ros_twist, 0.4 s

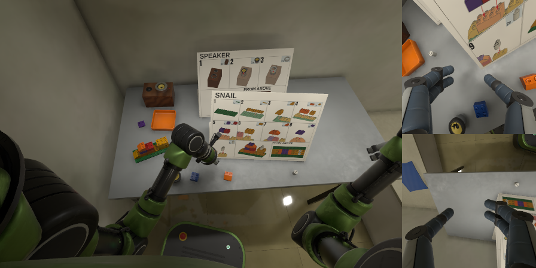R 474 -492 1012, 24 -11 -97, -31 93 -18, 56, tips 0 -37 146, 12 36 147, -12 36 146. L 442 71 846, 48 10 -87, -42 -85 -33, 55, tips 0 37 145, 12 -35 146, -12 -36 146. Base. Head 12 59. Camera 99 13 1560, 50 11 -86, 21 -98 0

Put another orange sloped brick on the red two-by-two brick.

right_twist: {linear: {x: 0.000, y: 0.000, z: 0.000}, angular: {x: 0.00, y: 0.00, z: 0.00}}
right_gripper: {position: 0.056}
right_thumb: {thumb_x: 0.000, thumb_y: 0.000, thumb_z: 0.000}
right_index: {index_x: 0.000, index_y: 0.000, index_z: 0.000}
right_middle: {middle_x: 0.000, middle_y: 0.000, middle_z: 0.000}
left_twist: {linear: {x: -0.085, y: -0.181, z: -0.022}, angular: {x: -0.40, y: 0.73, z: 0.82}}
left_gripper: {position: 0.055}
left_thumb: {thumb_x: 0.000, thumb_y: 0.000, thumb_z: 0.000}
left_index: {index_x: 0.000, index_y: 0.000, index_z: 0.000}
left_middle: {middle_x: 0.000, middle_y: 0.000, middle_z: 0.000}
cmd_vel: {linear: {x: 0.000, y: 0.000}, angular: {z: 0.000}}
head: {pan: 0.00, tilt: 0.00}
